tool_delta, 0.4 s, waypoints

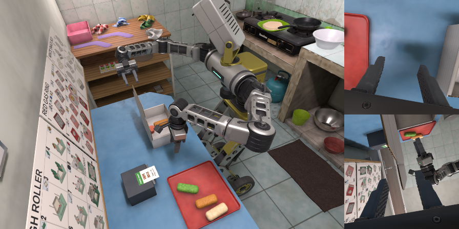R -261 594 902, 34 35 -88, 93 0 36, 43. L -54 722 578, -16 99 -4, -26 0 97, 53. Base. Camera 832, -6 68 73, 100 9 0

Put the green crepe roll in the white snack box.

R500500500 L464338505497501516500 B500500500
